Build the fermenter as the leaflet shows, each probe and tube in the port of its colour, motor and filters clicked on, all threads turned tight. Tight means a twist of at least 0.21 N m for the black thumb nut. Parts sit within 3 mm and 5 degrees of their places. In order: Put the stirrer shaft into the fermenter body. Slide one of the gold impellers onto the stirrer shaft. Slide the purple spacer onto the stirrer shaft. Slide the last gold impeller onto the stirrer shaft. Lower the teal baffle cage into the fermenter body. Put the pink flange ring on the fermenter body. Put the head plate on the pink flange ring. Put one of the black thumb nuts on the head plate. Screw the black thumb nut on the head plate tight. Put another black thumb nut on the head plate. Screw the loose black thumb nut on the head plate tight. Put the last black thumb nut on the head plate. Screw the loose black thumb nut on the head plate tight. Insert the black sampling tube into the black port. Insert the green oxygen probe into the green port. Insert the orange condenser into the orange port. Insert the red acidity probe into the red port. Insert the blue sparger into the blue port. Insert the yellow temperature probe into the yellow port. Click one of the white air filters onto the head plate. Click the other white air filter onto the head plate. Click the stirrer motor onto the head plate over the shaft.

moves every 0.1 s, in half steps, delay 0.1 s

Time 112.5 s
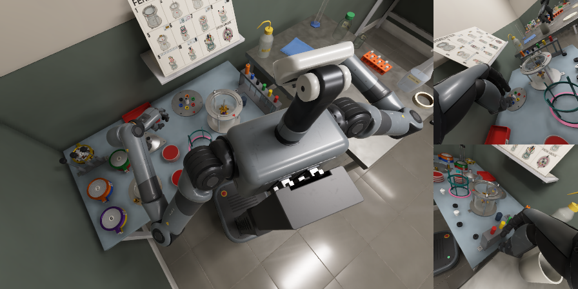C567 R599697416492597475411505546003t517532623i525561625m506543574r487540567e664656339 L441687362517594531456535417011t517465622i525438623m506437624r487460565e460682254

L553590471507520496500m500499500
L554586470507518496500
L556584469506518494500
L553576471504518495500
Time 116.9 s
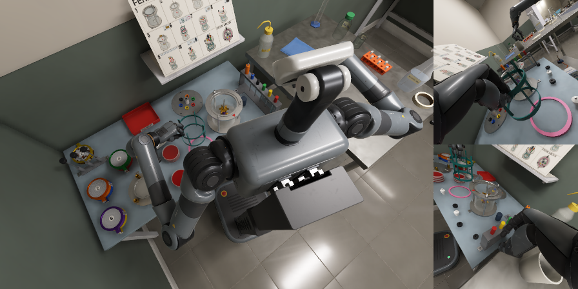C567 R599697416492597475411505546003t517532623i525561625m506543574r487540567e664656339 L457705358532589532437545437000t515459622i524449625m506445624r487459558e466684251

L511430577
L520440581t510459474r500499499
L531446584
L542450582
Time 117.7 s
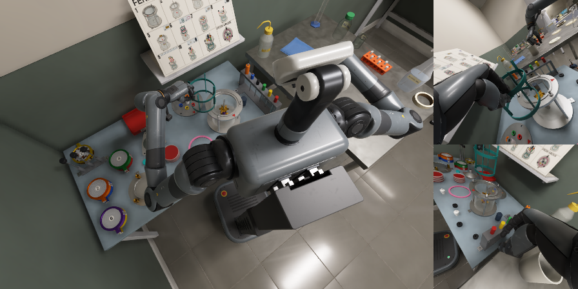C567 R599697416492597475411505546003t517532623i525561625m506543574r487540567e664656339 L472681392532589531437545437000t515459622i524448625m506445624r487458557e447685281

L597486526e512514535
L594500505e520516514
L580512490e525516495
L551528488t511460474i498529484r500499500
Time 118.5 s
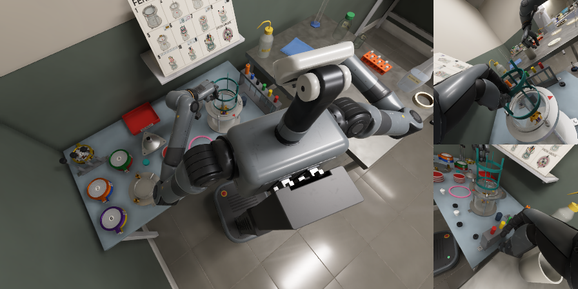C567 R599697416492597475411505546003t517532623i525561625m506543574r487540567e664656339 L497689396532589532437545437000t515459622i524448625m506445624r486457557e452690285

hold
hold
L502498499
hold
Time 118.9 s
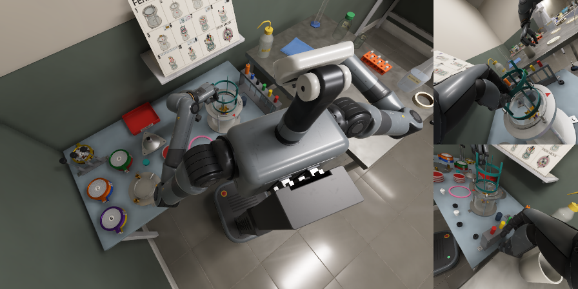C567 R599697416492597475411505546003t517532623i525561625m506543574r487540567e664656339 L497692396532589532437545437000t515459622i524448625m506445624r486457557e453691284

hold
hold
L493496509489494493500
L489498516477490486500
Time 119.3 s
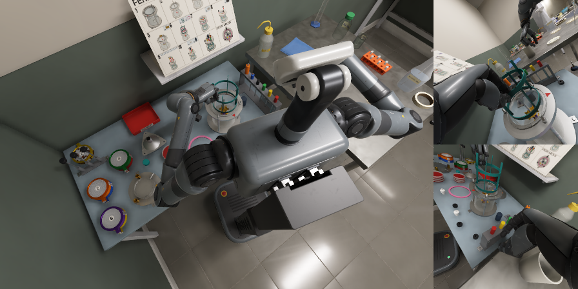C567 R599697416492597475411505546003t517532623i525561625m506543574r487540567e664656339 L497692396533589531438545436000t515459622i524448625m506445624r486457557e453691284

L489504516480490486500t512460474
L494510510489494493500
L496510505495498496500
L497508502500500500500
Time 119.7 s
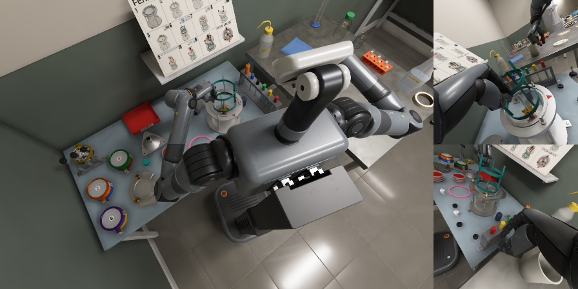C567 R599697416492597475411505546003t517532623i525561625m506543574r487540567e664656339 L496693399538590521445540427000t517459622i524448625m506446623r486457557e452691289

L501510497505500504500
L506512494510500508500
L511514491512500512500
L513516490512500512500
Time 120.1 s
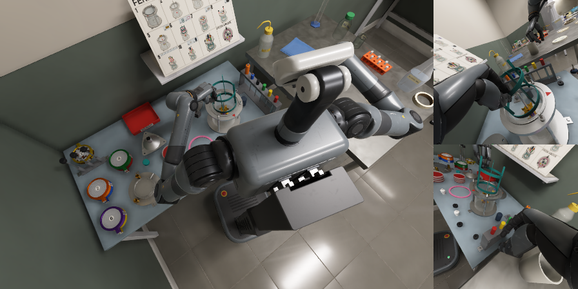C567 R599697416492597475411505546003t517532623i525561625m506543574r487540567e664656339 L496695397534591525443541429000t517459622i524449625m506446623r486457557e453691287

L511510496
hold
hold
hold
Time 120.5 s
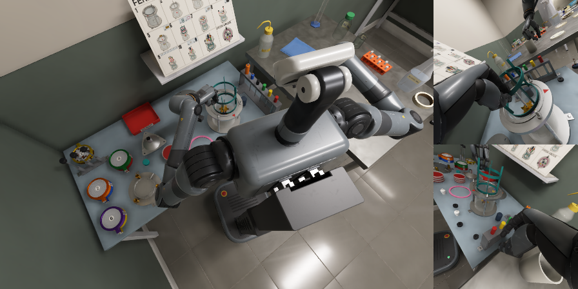C567 R599697416492597475411505546003t517532623i525561625m506543574r487540567e664656339 L497697396530591528441541430000t517460623i524449625m506446623r486457557e454691284

hold
hold
hold
L504490502
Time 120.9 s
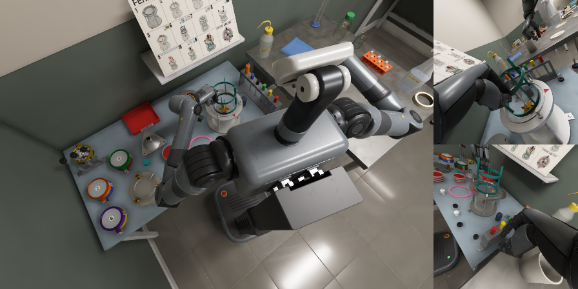C567 R599697416492597475411505546003t517532623i525561625m506543574r487540567e664656339 L497697396530591528441541430000t517460623i524449625m506446623r486457557e454691284

L504476502
L501468502503498501500e502502511
L500468500t509459474i498529483m500518488
L499480498
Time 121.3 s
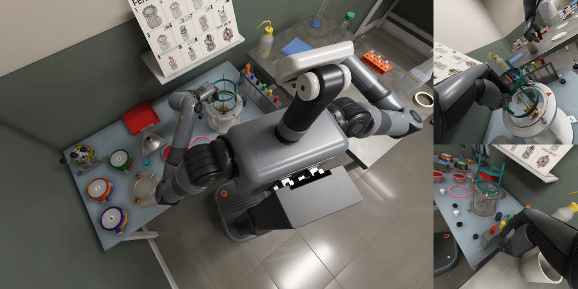C567 R600697416492597475411505546003t517532623i525561625m506543574r487540567e664657339 L497692397530591529441541430000t518460622i524449625m506447623r486457557e454691286

hold
L499498498
hold
L502498499t508460475
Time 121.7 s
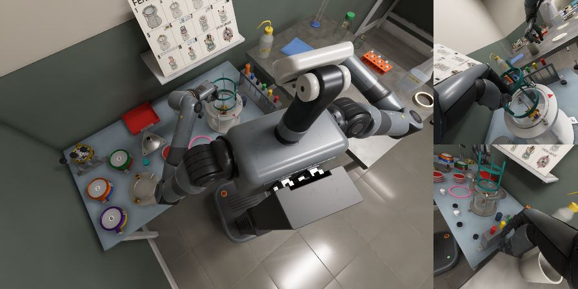C567 R599697416492597475411505546003t517532623i525561625m506543574r487540567e664657339 L497690397530591529442541430000t517459622i524448625m506447623r486457557e453691286

hold
hold
hold
L492504507493512497500
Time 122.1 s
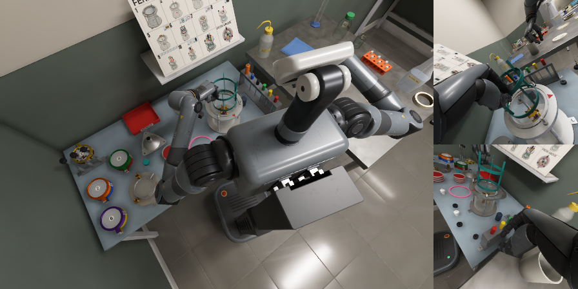C567 R599697416492597475411505546003t517532623i525561625m506543574r487540567e664657339 L497690397530591529442541430000t517459622i524448625m506446623r486457557e453691286

L487510513487524494500
L488512512490518494500
L492512507496508498500
L497510502
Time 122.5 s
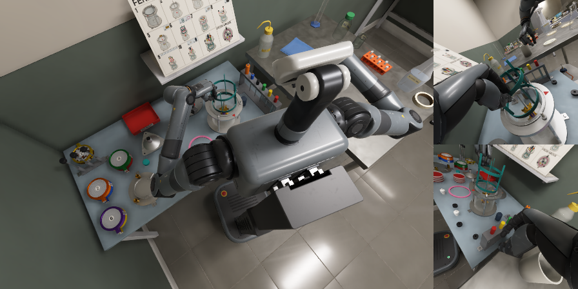C567 R599697417492597475411505546003t517532623i525561625m506543574r487540567e664657339 L495693399535592519435538435000t517459622i524448625m506447623r486457557e449689292

L497506499
L502508496505500504500
L508512493510500508500
L512512488512500512500
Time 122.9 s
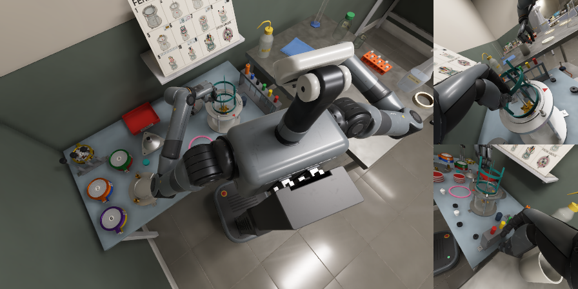C567 R599697416492597475411505546003t517532623i525561625m506543574r487540567e664657339 L495696398533592520433538436000t517459622i524448625m506446623r486457557e449689292

L513510487511500510500
L509504492509500507500
hold
hold
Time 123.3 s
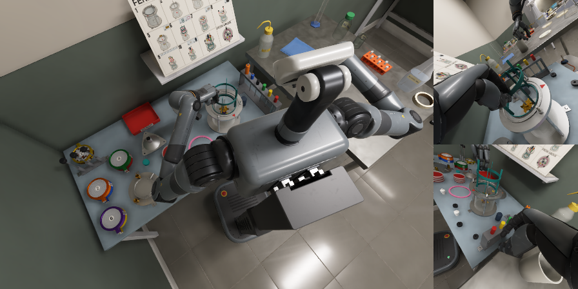C567 R599697416492597475411505546003t517532623i525561625m506543574r487540567e664657339 L497698397526593526431537438000t517459622i524448625m506446623r486457557e451690288

hold
hold
hold
hold
